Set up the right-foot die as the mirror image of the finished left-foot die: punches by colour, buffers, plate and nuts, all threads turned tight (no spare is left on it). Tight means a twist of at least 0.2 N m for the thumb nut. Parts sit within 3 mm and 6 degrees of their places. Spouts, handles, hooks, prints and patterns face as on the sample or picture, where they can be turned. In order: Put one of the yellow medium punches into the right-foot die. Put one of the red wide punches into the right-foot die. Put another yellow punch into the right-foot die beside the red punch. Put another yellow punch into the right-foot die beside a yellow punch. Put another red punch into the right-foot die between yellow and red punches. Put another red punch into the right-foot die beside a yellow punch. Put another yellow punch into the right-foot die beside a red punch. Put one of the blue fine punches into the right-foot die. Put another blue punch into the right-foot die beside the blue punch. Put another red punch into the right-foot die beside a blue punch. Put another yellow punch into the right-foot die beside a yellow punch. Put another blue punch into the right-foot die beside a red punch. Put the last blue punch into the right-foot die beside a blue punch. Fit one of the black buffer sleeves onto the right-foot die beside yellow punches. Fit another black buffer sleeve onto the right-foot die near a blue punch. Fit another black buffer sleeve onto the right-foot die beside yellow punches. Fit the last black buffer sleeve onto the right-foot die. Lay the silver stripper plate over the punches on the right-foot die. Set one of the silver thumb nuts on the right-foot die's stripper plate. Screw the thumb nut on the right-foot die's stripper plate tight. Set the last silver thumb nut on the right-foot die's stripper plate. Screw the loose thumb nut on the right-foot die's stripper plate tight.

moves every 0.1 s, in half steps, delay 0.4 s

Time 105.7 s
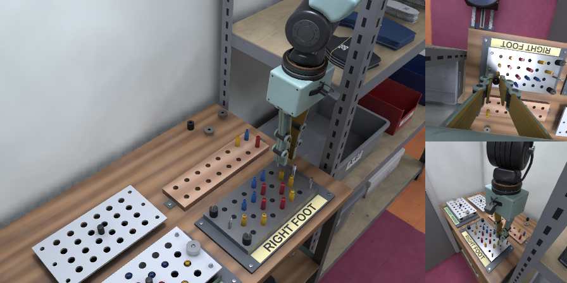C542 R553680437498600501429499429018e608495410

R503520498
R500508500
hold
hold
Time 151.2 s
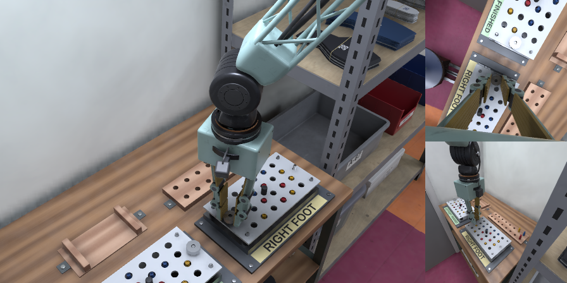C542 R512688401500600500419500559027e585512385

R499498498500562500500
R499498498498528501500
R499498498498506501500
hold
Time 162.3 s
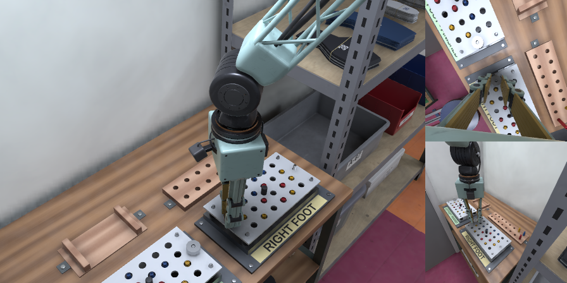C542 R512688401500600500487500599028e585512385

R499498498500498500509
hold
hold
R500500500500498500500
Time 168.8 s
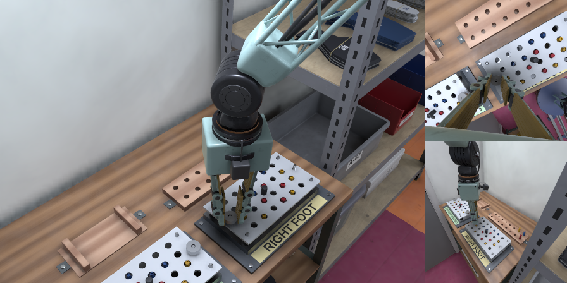C542 R512688401500600500600500491028e585512385

R501498502500582500500
R503498500500580500500
R503498500500580500500
R503498500500580500500
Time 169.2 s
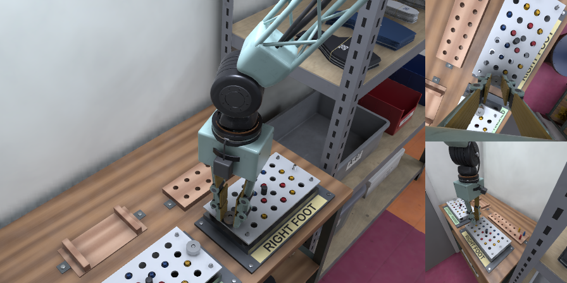C542 R512688401500600500577500436028e585512385

R503498500500580500500
R503498500500580500500
R503498500500582500500
R503498500500582500500
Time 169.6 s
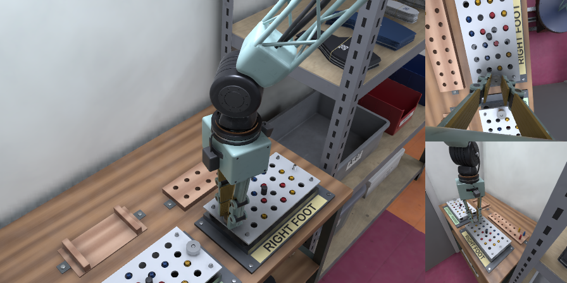C542 R512688401500600500527500404028e585512385

R502498499500580500500
R502498499500580500500
R502498499500580500500
R502498499500582500500
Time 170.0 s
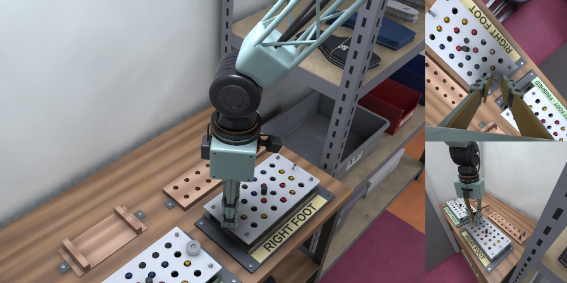C542 R511688401500600500474500403028e584512385

R502498499500580500500
R502498499500580500500
R502498499500582500500
R502498499500584500500
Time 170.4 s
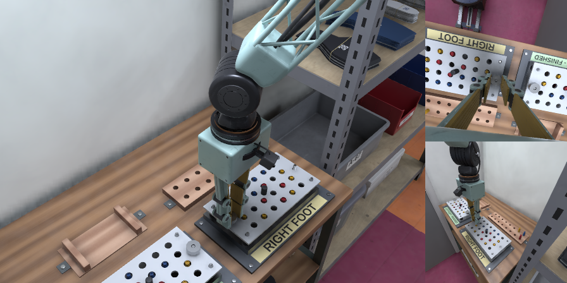C542 R512688401500600500424500435028e584512385

R502498499500584500500
R502498499500584500500
R500498497500584500500
R500498497500584500500
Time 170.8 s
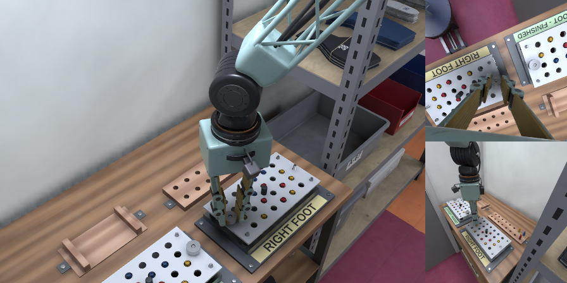C542 R512688402500600500400500499028e584512385

R500498497500584500500
R500498497500582500500
R500498497500582500500
R499498498500578500500
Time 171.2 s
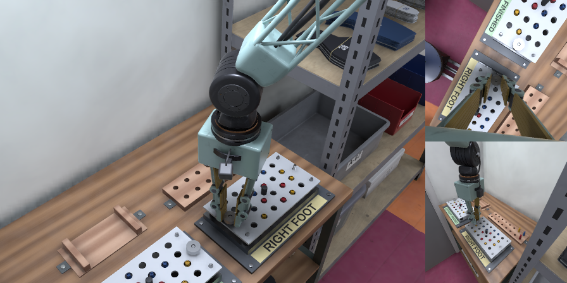C542 R512688401500600500415500552028e585512385

R499498498500572500500
R499498498500548500500
R499496498500520500500
hold
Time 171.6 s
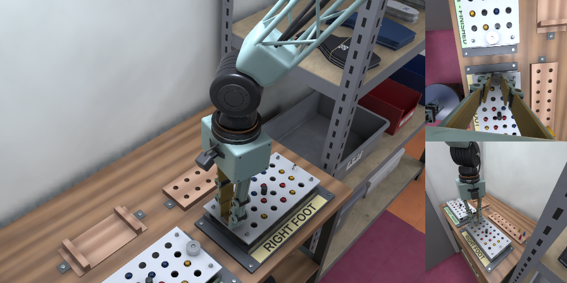C542 R512688401500600500460500592028e585512385

hold
R499496498500500500510
R499496498500500500509
R499496498500498500500
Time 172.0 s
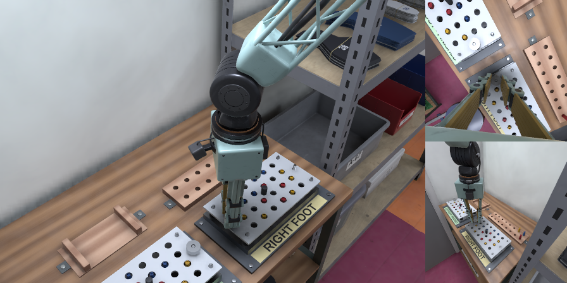C542 R512688401500600500488500599028e585512385

hold
R501502502500494500500
R501502502500482500500
R500502500500464500500
R500502500500442500500
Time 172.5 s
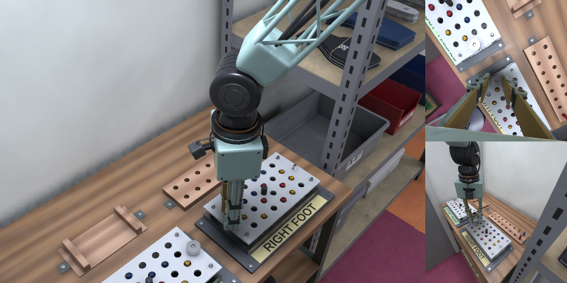C542 R512688401500600500488500599037e585512385

R500502500500424500500
R500500500500418500500
R500500500500416500500
R500500500500416500500
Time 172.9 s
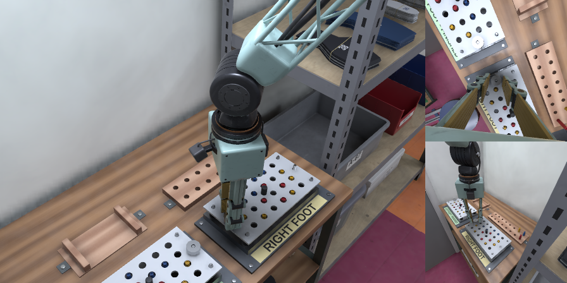C542 R512688401500600500469500595037e585512385

R500500500500416500500
R500500500500416500500
R502500499500416500500
R500500500500416500500
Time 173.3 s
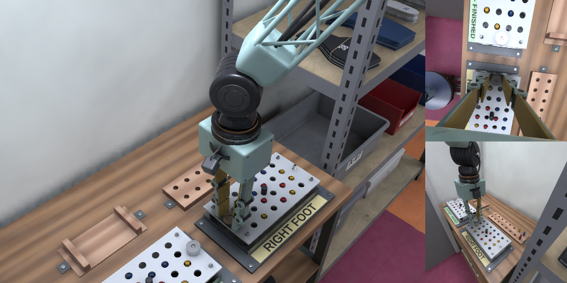C542 R512688401500600500415500553037e585512385

R500500500500416500500
R500500500500416500500
R500500500500416500500
R500500500500418500500
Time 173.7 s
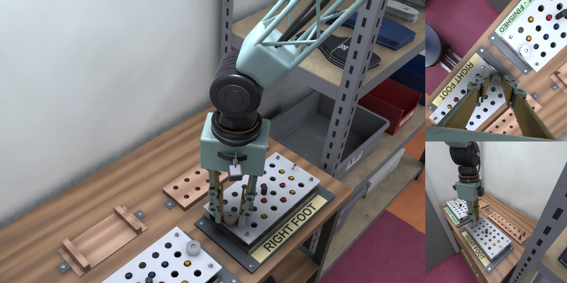C542 R512688401500600500400500501037e585512385

R500500500502420499500
R500500500502420499500
R500500500500420500500
R500500500500420500500
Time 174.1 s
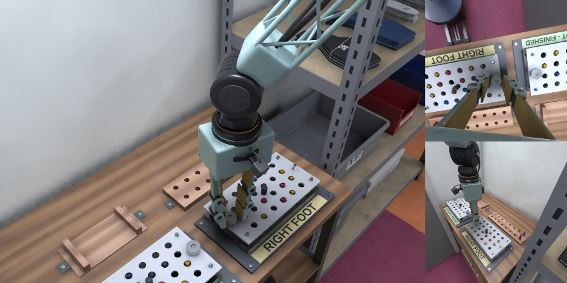C542 R512688401500600500419500442037e585512385

R500498500500420500500
R499500498500420500500
R500500500500420500500
R500500500500418500500
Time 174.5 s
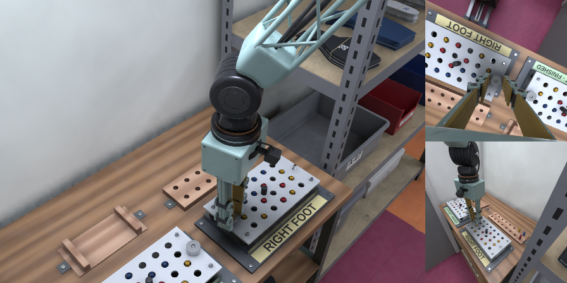C542 R512688401500600501466501406037e585512385

R500500500500420500500
R500500500500420500500
R500500500500420500500
R500500500500420500500
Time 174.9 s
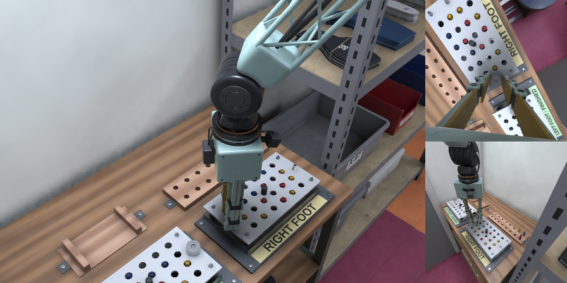C542 R512688401500600501533501406037e585512385

R500500500500420500500
R500500500500424500500
R500500500500452500500
hold
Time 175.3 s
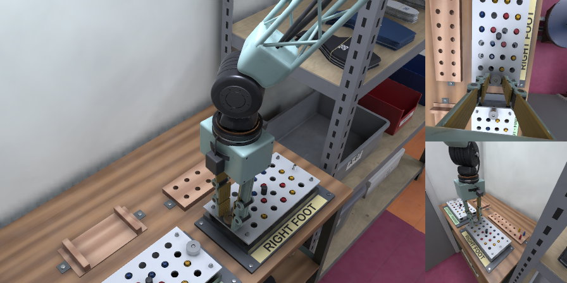C542 R512688401500600500576501435037e585512385

hold
hold
R500500500500500500486
hold
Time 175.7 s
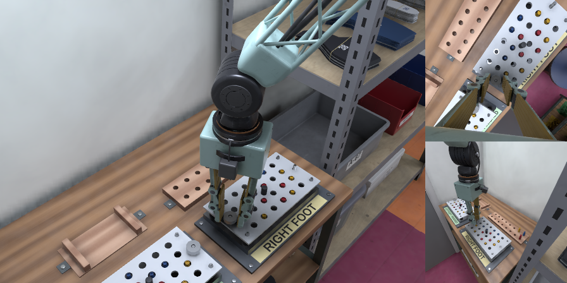C542 R512688401500600500596500474037e585512385

hold
hold
hold
hold
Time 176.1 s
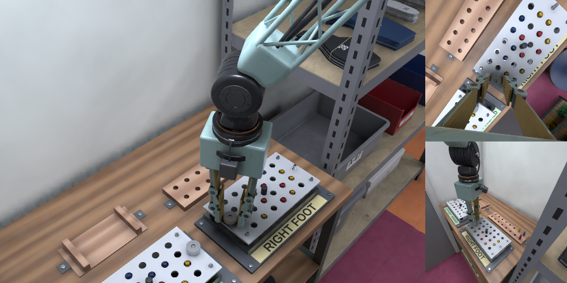C542 R512688401500600500596500474032e585512385

R501500502500504500492
R501500502500516500500
R501500502500532500500
R500500500500550500500
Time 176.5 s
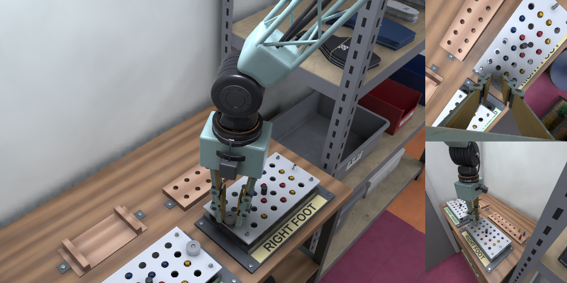C542 R512688401499600500596501473028e585512385

R500500500500562500500
R501500502500568500500
R501500502500570500500
R501500502500570500500
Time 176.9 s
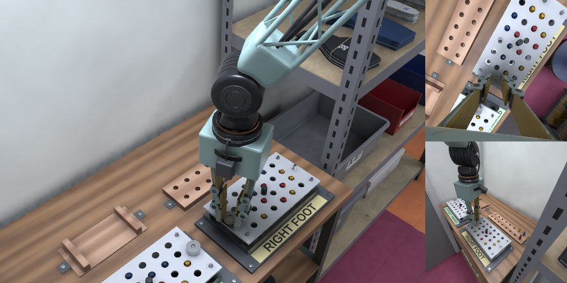C542 R512688401499600500585501447028e585512385

R503500500500570500500
R503500500500570500500
R503498500500568500500
R503498500500568500500
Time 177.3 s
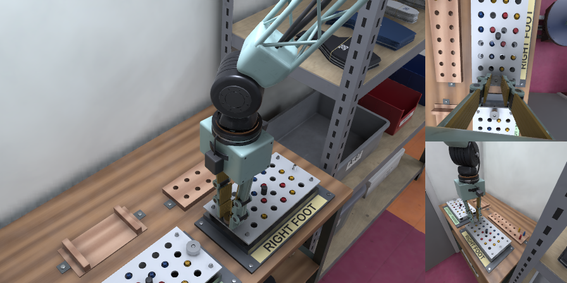C542 R512688401500600500547501412028e585512385

R503498500500570500500
R503498500500570500500
R503498500500570500500
R503498500500570500500
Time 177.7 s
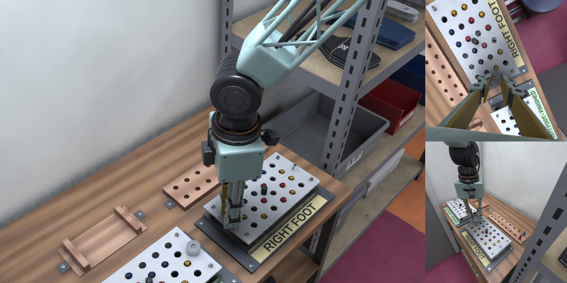C542 R511688401500600501497501400028e585512385

R502498499500568500500
R502498499500568500500
R502498499500570500500
R502498499500570500500
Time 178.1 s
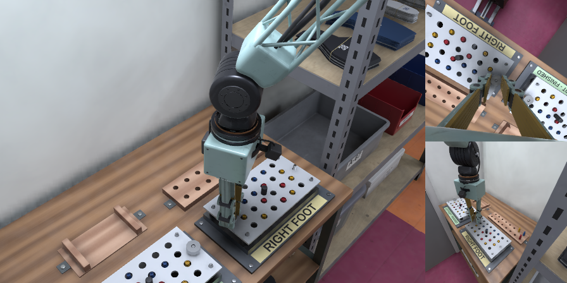C542 R512688401500600501453501412028e584512385

R502498499500568500500
R502498499500568500500
R502498499500570500500
R502498499500570500500
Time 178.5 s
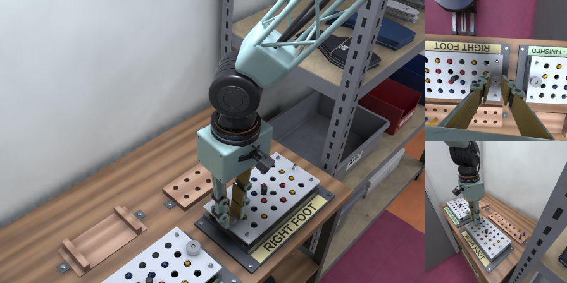C542 R512688401501600500415501447028e584513385

R502498499500570500500
R502498499500570500500
R502498499500570500500
R502498499500570500500
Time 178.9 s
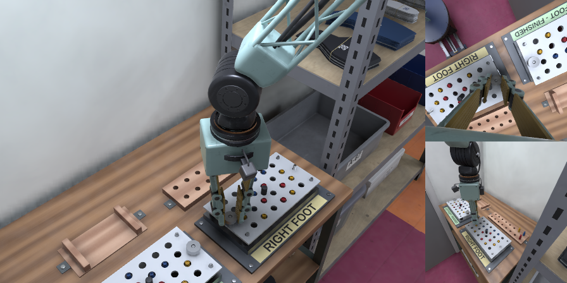C542 R512688402501600500400501502028e584513385

R500500500500480500500
hold
hold
R500500500500492500504
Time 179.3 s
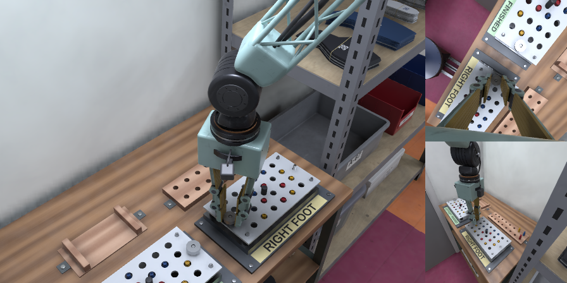C542 R512688402501600500410501544028e584513385

hold
R500500500500506500500
R500500500500528500500
R500500500500542500500
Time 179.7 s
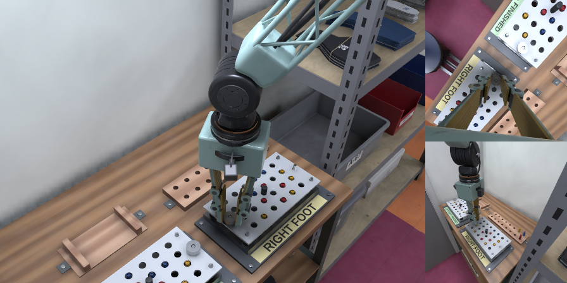C542 R512688401501600500403501525026e584513385

R500500500500532500500
hold
hold
R500500500500508500513
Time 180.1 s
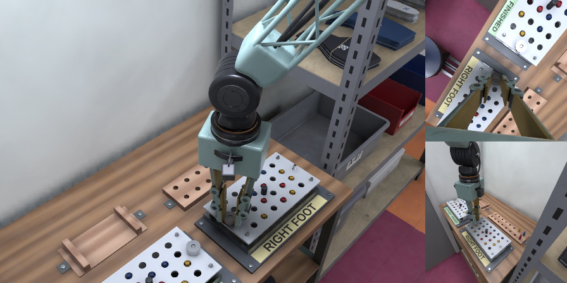C542 R512688401501600500407501538027e584513385

hold
hold
hold
R500498500
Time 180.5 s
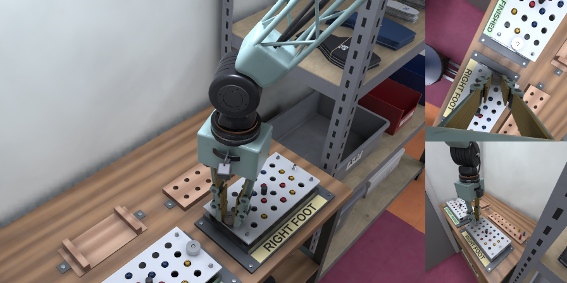C542 R512688401501600500409501541027e584513385

R500488500
R500472503
R500466523502498499500
R498468550506494498500
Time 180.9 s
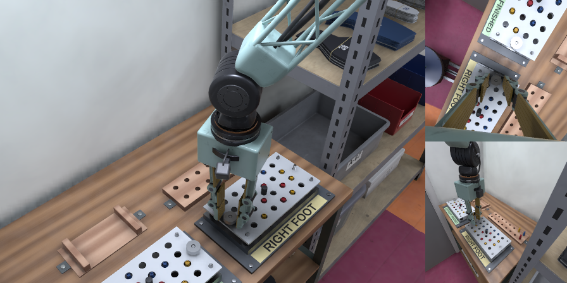C542 R512688401501600500410501544040e584513385

R499484580510488497500
R498496601515486496500
R496506615518484496500
R497508616518484496500
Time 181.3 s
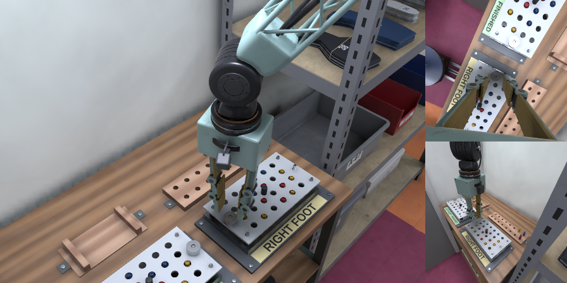C542 R512682409501600503409500541040e587509387

R497508616519484498500
R495510618520484497500
R495510618522484498500
R497510616522484498500
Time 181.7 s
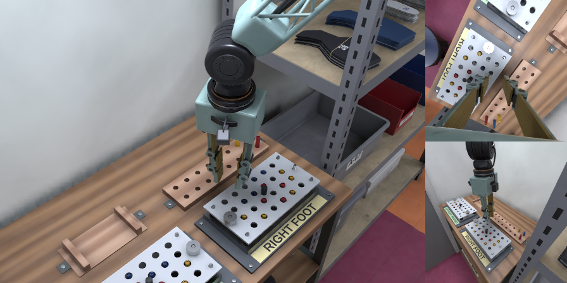C542 R511682429503599511405499531040e587513396

R497508616522484498500
R497508616522484498500
R497508616522484498500
R496510615522482498500
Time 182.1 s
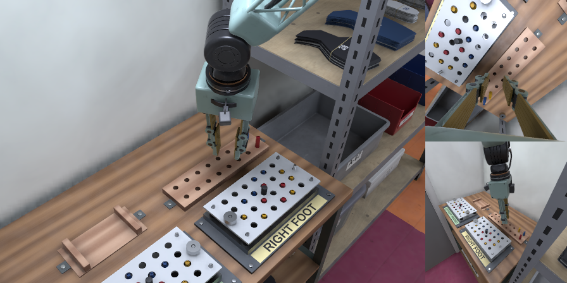C542 R511684454503597523402498520040e586519405

R494508616522482498500
R497510616522484498500
R496518609520484500500
R497530596519486498500
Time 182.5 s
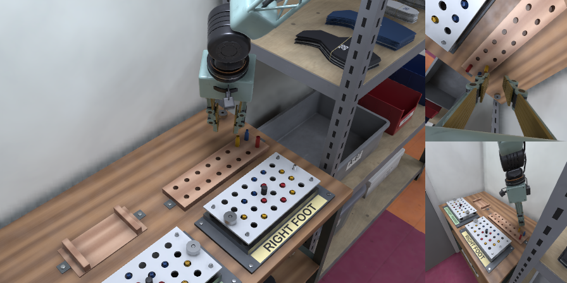C542 R510686479502594535400499508040e586525414

R496536566514488499500
R496536534511492501500
R499522511
R497510500
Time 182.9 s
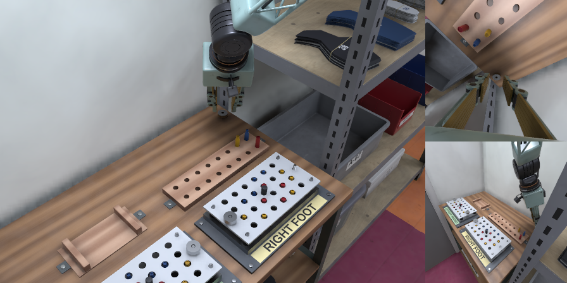C542 R510690502499589545400501497040e586533424

R499502498503500500500
hold
hold
R500510500
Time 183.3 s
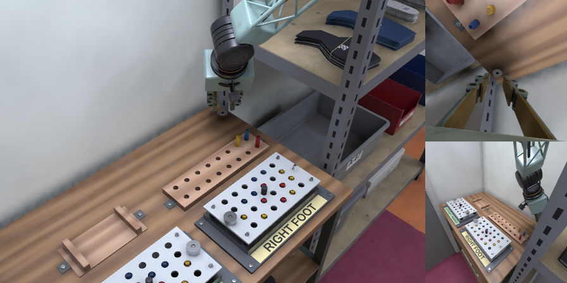C542 R509695507498587549400501494040e585537426

R500522500
R500530500
R500528500
R498516501
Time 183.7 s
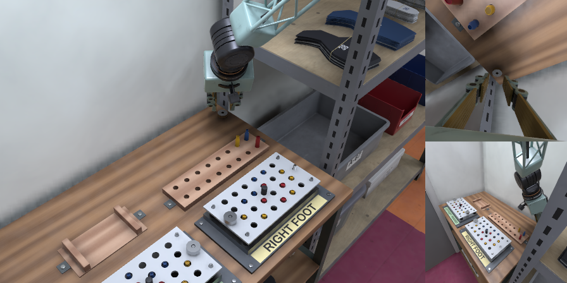C542 R509695506498587550400501494040e584538426

hold
R500500500
hold
R500500500500500500484
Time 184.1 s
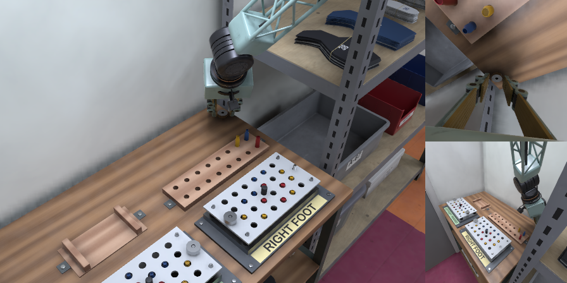C542 R509701507498587550400501494040e583542426

hold
hold
hold
hold
R500500500500500500495
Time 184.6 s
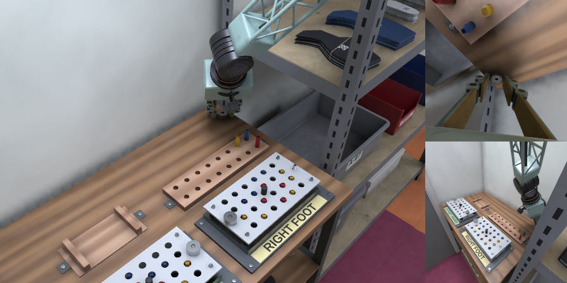C542 R509701507498587550400501494034e583542426

hold
R500490500
R502476499
R512458483500504500500
R523448464500508500500
R537452440499510498500
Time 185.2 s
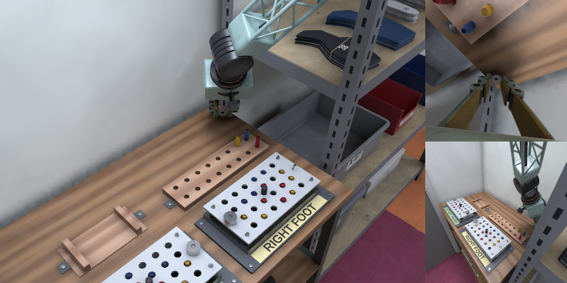C542 R509701507498587550400501494027e583541426

R551464425498512497500
R557474417499514496500
R558476414499516496500
R559480413498516497500
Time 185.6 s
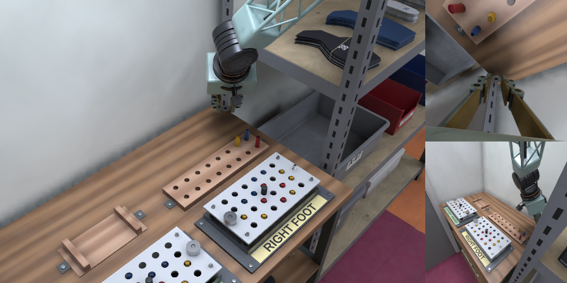C542 R512692502498586550400499497027e586530421

R559478413498514497500
R559478413496514495500
R559480413498516494500
R559480416498516494500
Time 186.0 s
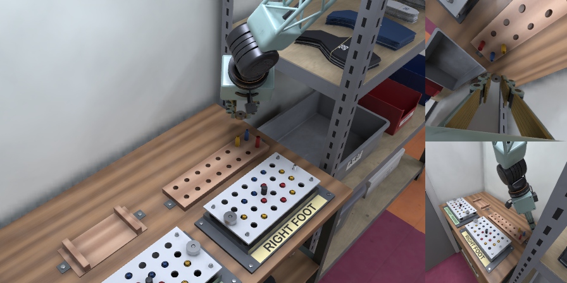C542 R525685481502586551400499506027e589518411

R558480414496516495500
R558480414498516497500
R558484414498514497500
R551498425498512494500
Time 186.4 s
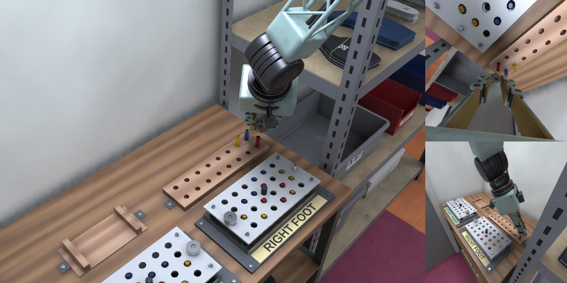C542 R538681463507586550401499516027e592508400

R541514442496512495500
R524528466498510497500
R512530486
R502524496
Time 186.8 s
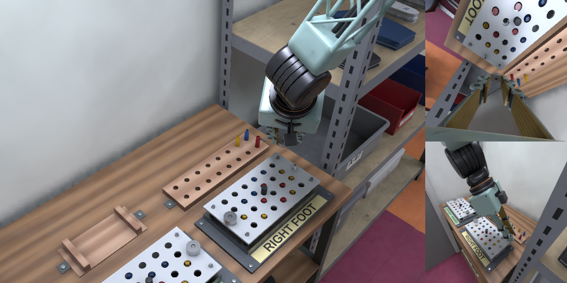C542 R549677445511586549403499524027e594501389

hold
hold
hold
hold
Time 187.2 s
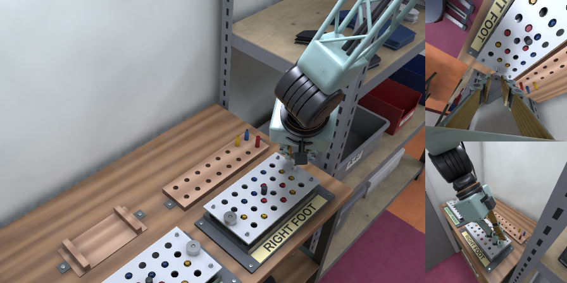C542 R552683441515587548404500528027e591504387

R500502500
R500506500
R498510501
R498510501
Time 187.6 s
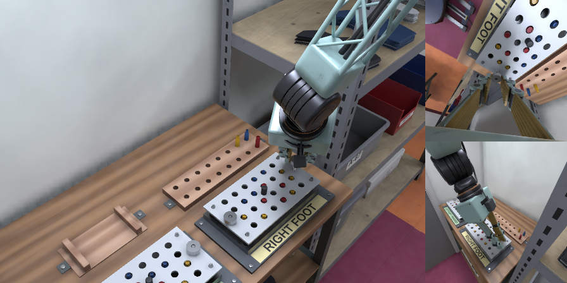C542 R552683441514587548404500528027e591504387

R500508500
R500508500
R500510500
R500512500
